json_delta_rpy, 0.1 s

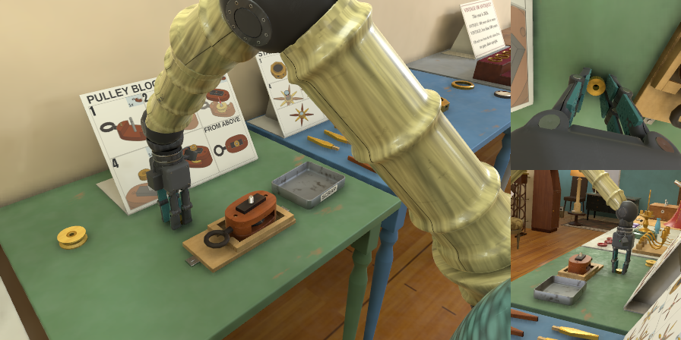R 727 -333 23, 0 0 -100, -91 41 0, 28. Camera 255 269 569, 35 -79 -50, -92 -40 -1

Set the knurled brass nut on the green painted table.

{"arm": {"position": {"x": 0.1, "y": 0.5, "z": 0.0}, "grip": 0.61}}
